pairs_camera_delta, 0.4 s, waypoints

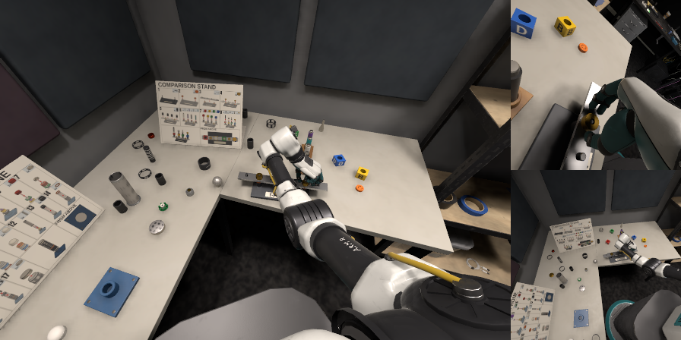R 201 41 833, 0 67 74, 97 19 -16, 34, tips 11 22 124, 24 72 125, 6 71 124, -10 41 59, -22 40 54. Base. Head -18 48. Camera 736, 0 -66 -75

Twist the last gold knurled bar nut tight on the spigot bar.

position x=-1 y=+2 z=+1 rotation rx=+0.2 ry=-27.6 rz=-30.7 grip=+2 thumb thumb_x=+3 thumb_y=-1 thumb_z=+1 index index_x=-1 index_y=+0 index_z=+0 middle middle_x=+0 middle_y=+2 middle_z=+1 ring ring_x=+0 ring_y=-1 ring_z=+6 little little_x=+1 little_y=-1 little_z=+5 | base forward=+0 left=+0 turn_left=+0.0 | head pan=+0.7 tilt=-0.1
